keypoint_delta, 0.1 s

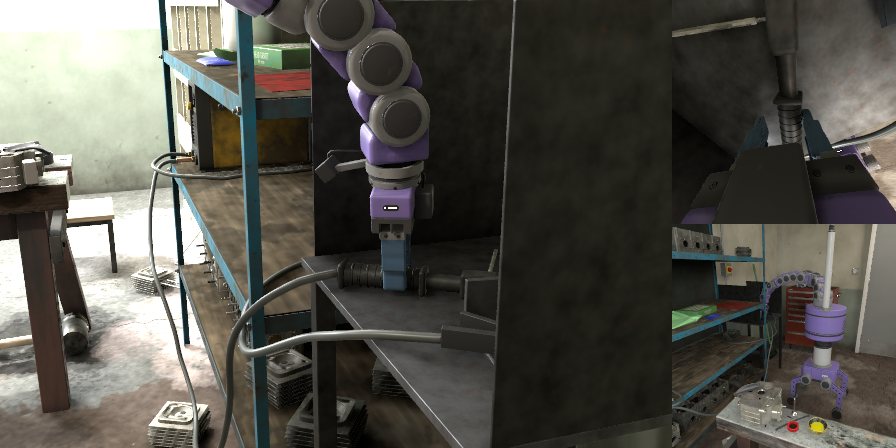R 76 332 912, 5 99 14, -18 15 -97, 50. Base. Camera 470, 0 28 96, 100 1 0

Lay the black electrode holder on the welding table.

R495478497502499504499500495 B500500500
